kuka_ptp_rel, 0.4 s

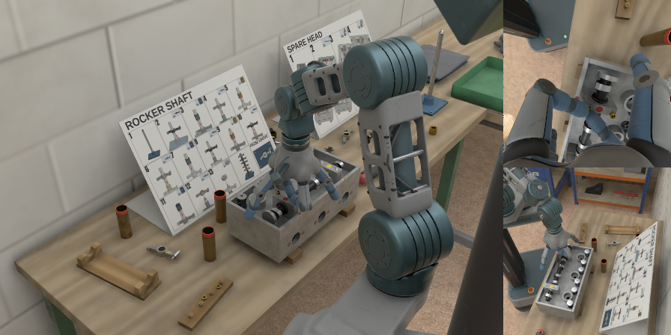R joints 116 -66 14 116 0 50 8, 204 -411 130, 0 0 -100, 52 -85 0, 2, tips 0 -10 127, 102 0 153, 0 11 128, -102 0 154. Torso joints 594. Base. Camera 72 556 908, 19 -80 -57, -98 -22 -1

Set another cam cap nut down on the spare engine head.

GRIP(6.0)
SET_thumb({thumb_x 0.0, thumb_y -4.7, thumb_z 2.2})
SET_middle({middle_x 0.0, middle_y 7.5, middle_z 3.0})
